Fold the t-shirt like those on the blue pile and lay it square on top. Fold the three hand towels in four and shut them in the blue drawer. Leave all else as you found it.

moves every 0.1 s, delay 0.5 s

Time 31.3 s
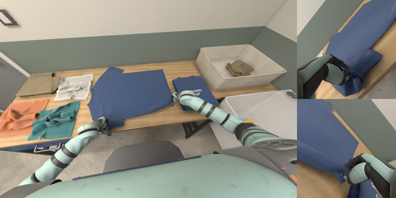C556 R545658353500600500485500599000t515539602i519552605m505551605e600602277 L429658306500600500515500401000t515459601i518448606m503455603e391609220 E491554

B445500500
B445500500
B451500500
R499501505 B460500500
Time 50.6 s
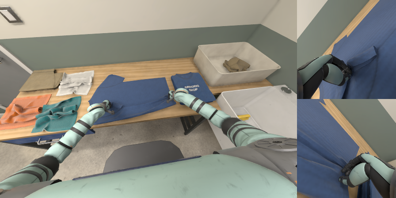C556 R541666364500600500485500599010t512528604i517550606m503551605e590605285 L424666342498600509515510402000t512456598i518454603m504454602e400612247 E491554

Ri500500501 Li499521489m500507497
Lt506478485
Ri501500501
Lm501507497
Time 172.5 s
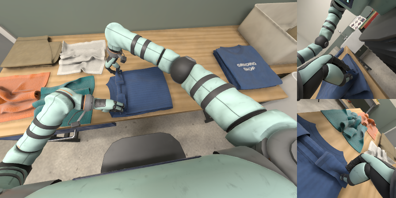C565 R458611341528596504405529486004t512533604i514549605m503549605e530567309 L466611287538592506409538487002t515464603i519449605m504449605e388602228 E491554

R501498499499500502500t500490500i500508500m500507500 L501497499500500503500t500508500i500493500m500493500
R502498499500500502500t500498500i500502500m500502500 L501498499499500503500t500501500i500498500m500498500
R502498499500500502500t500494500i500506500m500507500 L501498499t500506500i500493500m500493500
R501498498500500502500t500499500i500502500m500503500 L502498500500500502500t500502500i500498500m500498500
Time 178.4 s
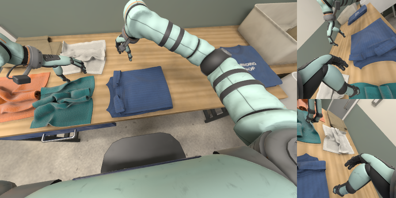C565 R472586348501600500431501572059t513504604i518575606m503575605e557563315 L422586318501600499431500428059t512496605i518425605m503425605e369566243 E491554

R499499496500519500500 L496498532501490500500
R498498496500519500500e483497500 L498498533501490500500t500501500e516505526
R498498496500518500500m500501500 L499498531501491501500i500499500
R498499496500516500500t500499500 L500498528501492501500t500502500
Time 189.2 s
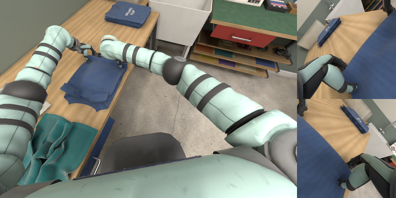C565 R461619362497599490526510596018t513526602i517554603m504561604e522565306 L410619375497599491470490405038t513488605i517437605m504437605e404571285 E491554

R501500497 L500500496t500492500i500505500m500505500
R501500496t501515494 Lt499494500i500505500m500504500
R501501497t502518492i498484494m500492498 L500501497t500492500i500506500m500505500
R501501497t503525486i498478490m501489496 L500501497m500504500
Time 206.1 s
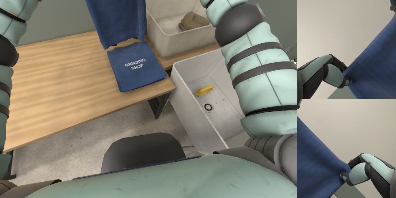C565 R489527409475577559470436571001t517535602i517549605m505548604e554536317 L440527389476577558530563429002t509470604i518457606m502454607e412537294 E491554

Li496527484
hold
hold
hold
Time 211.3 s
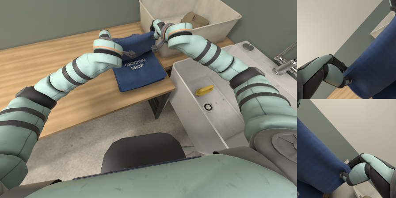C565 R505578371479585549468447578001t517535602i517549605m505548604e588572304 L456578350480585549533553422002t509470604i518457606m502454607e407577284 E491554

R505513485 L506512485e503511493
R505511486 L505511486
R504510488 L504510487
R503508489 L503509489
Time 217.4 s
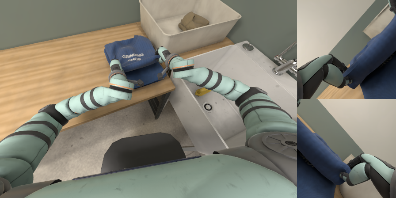C565 R512596354480585549467447578001t517535602i517549605m505548604e598584291 L463596333480585549533553422002t508471604i518457606m502454607e411594274 E491554

R503507489501500500500 L503507489501500501500
R503506489501500501500 L503507489501500501500
R503507489501500501500 L504507489501500500500
R503507489502500500500 L503506489502500500500
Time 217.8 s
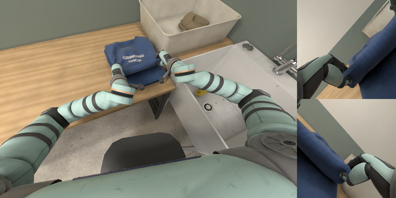C565 R513598351479585549467447578001t517535602i517549605m505548604e600584288 L464599330480585549533553422002t509471604i518457606m502454607e412596272 E491554

R503507490502500500500 L503507489502500501500
R503506490502500501500 L503507490502500501500
R502505491 L502505492
R502504494501500500500 L501504493501500500500
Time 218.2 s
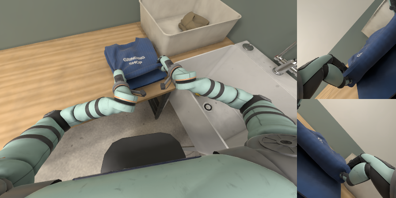C565 R515602346478584550468445577001t517535602i517549605m505548604e602587284 L466602326479584550532555423002t509471604i518457606m502454607e412599270 E491554

R501502496
hold
hold
hold
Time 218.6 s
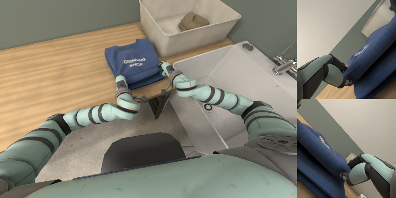C565 R516605342477582553468443576001t517535602i517549605m505548604e604590279 L467606322478582553531557424002t509471604i518457606m502454607e413601267 E491554

hold
hold
hold
hold
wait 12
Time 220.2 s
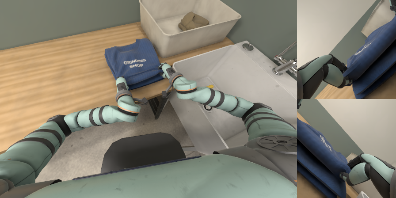C565 R517607341477582553468442575001t517535602i517549605m505548604e605591277 L467607321478582553531558425002t509471604i518457606m502454606e413602266 E491554

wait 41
Rt501531481 L500499498500499500500t509460477
Rt500526486i499477489m499491496 L500498498500499501500t508465482i497522487m502514492
R500498499t497509497i500490496m499498499 Lt506483494i499506496m501503496
R500497499t496495501i500500499m499502500 Lt504494499i499498499m501500498
Rt495487502i500507500m500508501 L500498498t504504501i500490500m501494499
Rt495492502i500502500m500503501 Lt504500500i499496499m501499499
R499497499t496488501i500508500m500508501 L499497499t504505500i499491499m501493499
Rt498495500i500502500m500502500 L499497499499500499500t503502499i500497499m501497499
R500497498499500500500t500493500i500507500m500507500 Lt502508499i500493500m501491499
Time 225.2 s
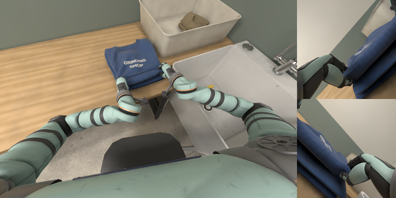C565 R517607341477582553468442575002t517535603i517550606m503549605e605591277 L467606321477581553531558425003t509471604i518456606m502454606e414603266 E491554

Rt501500500i500501500m500500499 L500498498t500504500i500498501m500497501
Rt501496500i500506500m500505500 Lt499507501i500493501m499493501
R500497499t501500500i500501500m500501500 L500498499t498503501i500497501m499497501
Rt500494500i500507500m500507500 L500498499t499508500i500492500m499492500
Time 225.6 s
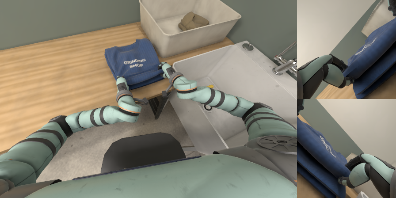C565 R517606341478582553468442575018t512524605i518554606m503555606e605591277 L467606321477582553532558425011t513473605i517449605m504449605e414603266 E491554

Rt500490500i500510500m500510500 Lt499511500i500489500m500489500
hold
L499498498
R501497495499500499500 L496497495498500499500
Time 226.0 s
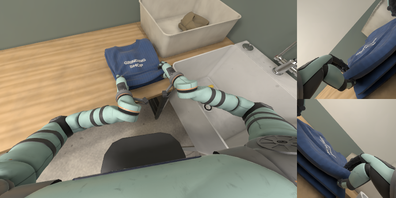C565 R517606341477582552468443576027t512519605i518559605m503559605e605590278 L468606320478582552532557424024t514479604i517443606m504442605e414603265 E491554

R502496492498500499500m500501500e503495501 L492496492497500499500
R503495489498500499500e504495501 L488495489497500499500
R504493487497500499500e504495500 L485493487496501498500
R504490488496500498500e504494502 L482491489494503498500e487504485
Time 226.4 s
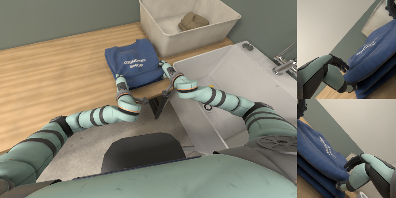C565 R517605341478582552468443576045t512511605i518568606m503568605e605590278 L468606320478582552532557424045t513489605i518432606m503431605e414603265 E491554

R503487491495500498500e502491505 L480490493493504498500
R501485493495500498500e500490509 L480488497493505497500
R501483496495500498500 L480487500493505497500
R500482498495500497500 L480487502494505499500
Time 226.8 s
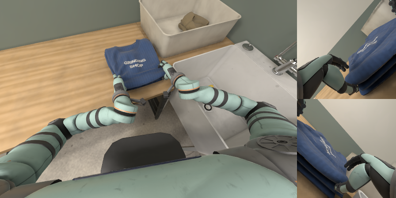C565 R518604338478584551468445577049t512508605i518570605m503570605e606589278 L465604317479584549533553422049t512492605i518430606m503429605e412605262 E491554

R500482499495500497500 L480486503495505499500
R499482500495500498500 L479485504495505499500
R499482501495500498500 L479485505495506499500
R499482502495500498500 L480485506495506499500
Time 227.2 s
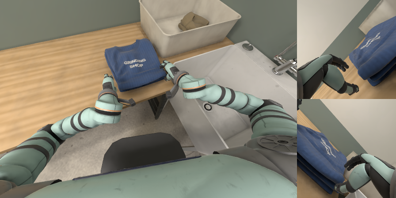C565 R519600334481587545466451581050t512508605i518570605m503570605e608585280 L457601314485590541529544415049t512492605i518430606m503429605e405604258 E491554

R498483503494500498500 L480485506495505499500
R498483503494500498500 L479485507494505499500
R498484503495500498500 L479485508494505500500e479475497
R498484504495500498500 L480484508495505499500e481477496
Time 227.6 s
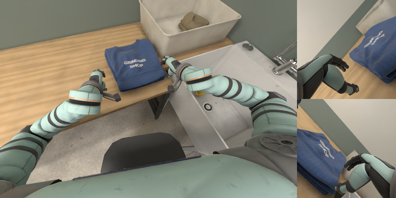C565 R520593334484591538465459584050t512508605i518570605m503570605e607580285 L448595315490594534523535409049t512492605i518430606m503429605e396598257 E491554

R498484504495500498500 L480484508495505499500e485482495
R498485504496500498500 L481486508495505499500
R498487504496500498500 L483487507496505499500
R499490503496500498500 L487489505497503500500
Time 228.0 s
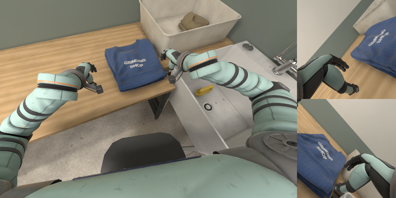C565 R519586335487595529463468587050t512508605i518570605m503570605e604574292 L439589318495596526515527405049t512492605i518430606m503429605e385588256 E491554

R500492501 L491492503498502500500
R500494500 L495495501
L499497500
R500498499500500500500
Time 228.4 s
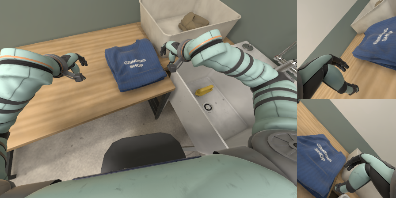C565 R518580337490597522462476589050t512508605i518570605m503570605e602567297 L430583322498598518508518402049t512492605i518430606m504429605e378579254 E491554

hold
hold
R500495498e501493500 L501494498e497490499
R501488498e502483498 L501488498e493475496
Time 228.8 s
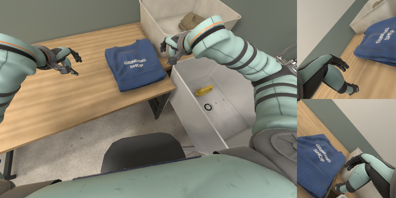C565 R518577338492598519462480590050t512508605i518570605m503570605e601564299 L426581324499599515504515401049t512492605i518430606m503429605e376576253 E491554

R501482498e502475495 L500482498e493466493
R501477497e502472494 L500477497501500500500e496463492
R500473498e501470494 L501473497e497462494
R500472499e500470495 L501472499e498463496
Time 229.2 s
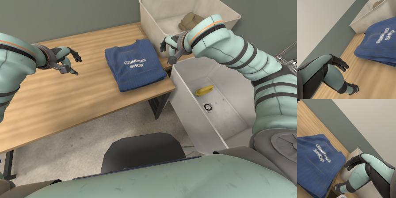C565 R518576338492598518462480590050t512508605i518570605m503570605e600563300 L426580324499599515504515401049t512492605i518430606m503429605e376576253 E491554

R500476500e500474495 L500476500e500469496
R501480500e500477494 L500479500e501475496
R501480499e500478494 L500480500e502476496
R500479499e499478495 L501479499e502475496
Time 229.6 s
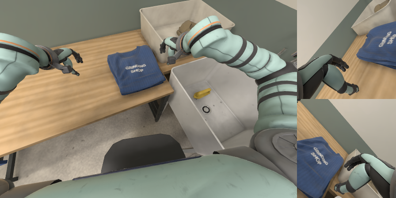C563 R517576342492598519462480590050t512508605i518570605m503570605e601561302 L425580328499599516504516401049t512492605i518430606m503429605e373570254 E491554

R500477499e499477495 L500477498e501474497
R500479499e499478496 L500479499e501476497
R500481499e499480496 L500481499e502478498
R500481499e499480496 L501481499e502478498
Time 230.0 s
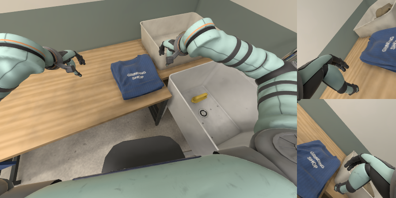C561 R517577347492598519462480590050t512508605i518570605m503570605e600559305 L424580333499599516504516401049t512492605i518430606m503429605e371566257 E491554

R501480499e499479496 L500480500e502477498
R501479499e499478496 L500479500e502475498
R500479499e499478497 L501478499e501474498
R500480499e499479497 L501480499499500500500e501476499
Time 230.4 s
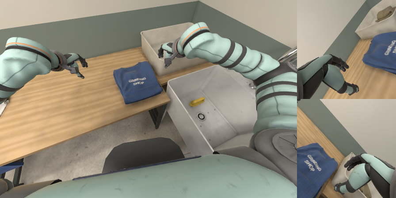C559 R516578352492598519462480590050t512508605i518570605m503570605e599559307 L423582338499599516504516401049t512492605i518430606m503429605e371565260 E491554

R501484500e499482497 L500484499e501479498
R501490500e500486497 L500489499e501483497
Le500492498
R500498499
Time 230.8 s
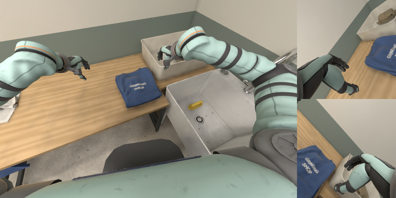C557 R515579355492598519462480590050t512508605i518570605m503570605e599559309 L423583341499599516504516401049t512492605i518430606m503429605e371564262 E491554

hold
hold
hold
hold
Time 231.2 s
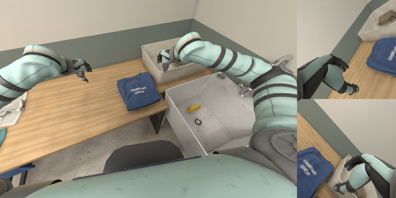C556 R515582358492598519462480590050t512508605i518570605m503570605e598560310 L422586344499599515504515401049t512492605i518430606m503429605e371563263 E491554

B500502500
B500507501
B499512502
L497499499 B498517503
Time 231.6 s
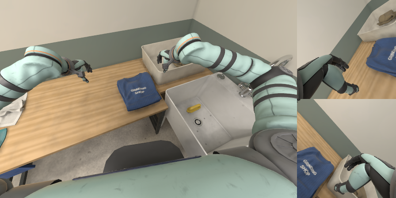C556 R515582358492598518462480590050t512508605i518570605m503570605e598559309 L422586343499599515504515401049t512492605i518430606m503429605e371562263 E491554

B498522503
B498527504
B498532505
B498537505
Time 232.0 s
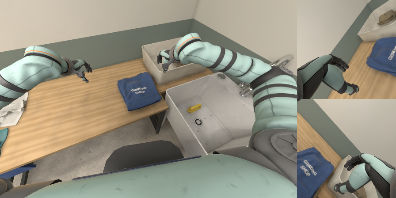C556 R515582358492598519462480590050t512508605i518570605m503570605e598559309 L422586343499599515504515401049t512492605i518430606m503429605e370562263 E491554

B497541506
B497545507
B496549507
B496553508
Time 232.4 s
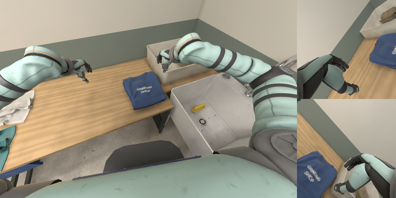C556 R515582358492598519462480590050t512508605i518570605m503570605e600559310 L422586343499599515504515401049t512492605i518430606m503429605e372562264 E491554

B496556509
B496559509
B495562509
B495564509
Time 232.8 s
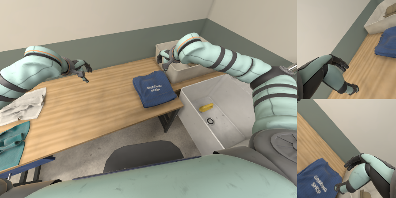C556 R515582358492598519462480590050t512508605i518570605m503570605e601559310 L422586343499599515504515401049t512492605i518430606m503429605e373562264 E491554

B495566510
B495569511
B494570511
B494571510
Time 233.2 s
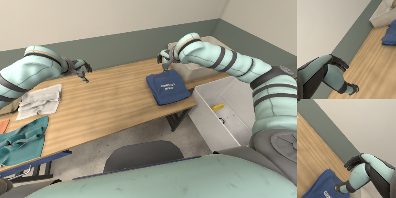C556 R515582358492598519462480590050t512508605i518570605m503570605e602559310 L422586343499599515504515401049t512492605i518430606m503429605e374562264 E491554

B495572510
B495573511
B494573511
B494572511
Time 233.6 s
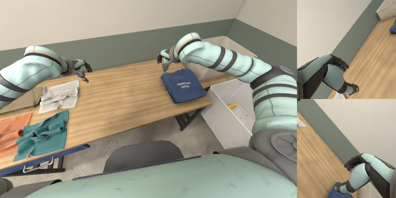C556 R515582358492598519462480590050t512508605i518570605m503570605e602559310 L422586343499599515504515401049t512492605i518430606m503429605e375562264 E491554

B494571511
B495571511
B495570510
B495567510
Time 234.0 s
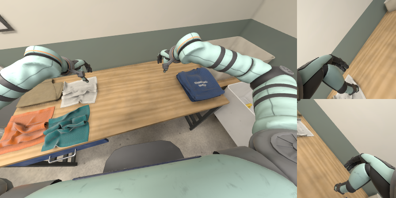C556 R515582358492598519462480590050t512508605i518570605m503570605e603559310 L422586343499599515504515401049t512492605i518430606m503429605e375562265 E491554

B495565510
B495563509
B495560509
B496557509
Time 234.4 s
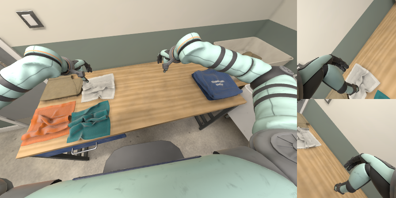C556 R515582358492598519462480590050t512508605i518570605m503570605e603559310 L422586344499599515504515401049t512492605i518430606m503429605e375562265 E491554

B496554508
B496550507
B496546507
B497542506
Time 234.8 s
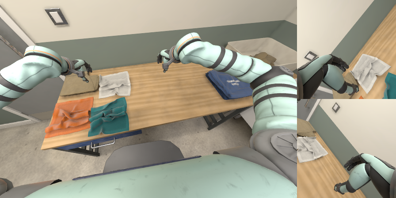C556 R515582358492598519462480590050t512508605i518570605m503570605e603559310 L423586343499599515504515401049t512492605i518430606m503429605e375562264 E491554

B498538506
B498533505
B498529504
B498524503
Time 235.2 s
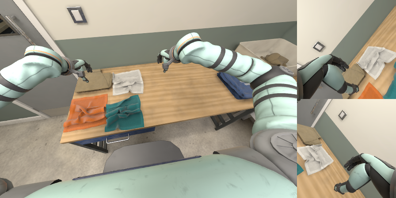C556 R515582358492598519462480590050t512508605i518570605m503570605e602559310 L423586344499599515504515401049t512492605i518430606m503429605e375562264 E491554

B498519503
B499514502
B500508501
B500503501
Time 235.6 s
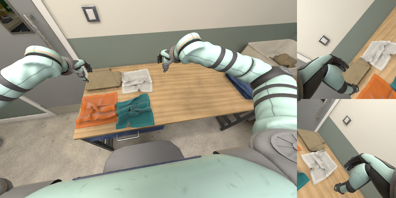C556 R515582358492598519462480590050t512508605i518570605m503570605e601559310 L423586344499599515504515401049t512492605i518430606m503429605e374562264 E491554

hold
hold
hold
hold
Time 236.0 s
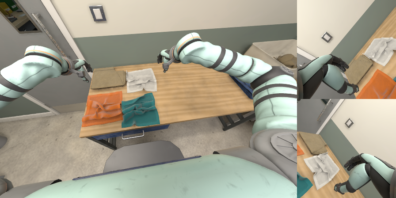C556 R515582358492598519462480590050t512508605i518570605m503570605e600559310 L423586344499599515504515401049t512492605i518430606m503429605e373562264 E491554

hold
hold
hold
hold
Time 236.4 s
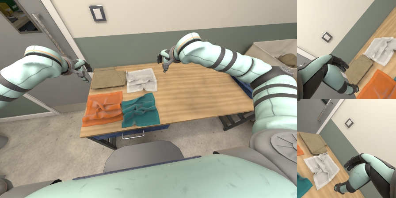C556 R515582358492598519462480590050t512508605i518570605m503570605e598559309 L422586343499599515504515401049t512492605i518430606m503429605e371562263 E491554

E501500
E512504
E528509
E537512
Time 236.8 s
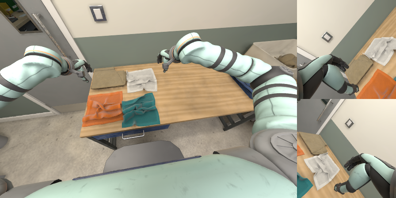C556 R515582358492598519462480590050t512508605i518570605m503570605e599559310 L423586344499599515504515401049t512492605i518430606m503429605e371562263 E491554

E530510
hold
hold
hold
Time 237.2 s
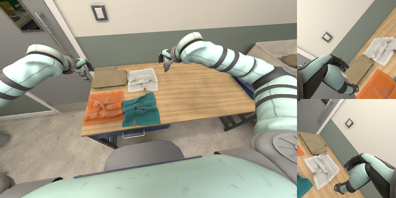C557 R518582357492598519464480591050t512508605i518570605m503570605e600559307 L425586346499599515502515401049t512492605i518430606m503429605e372562267 E493555

hold
hold
hold
hold
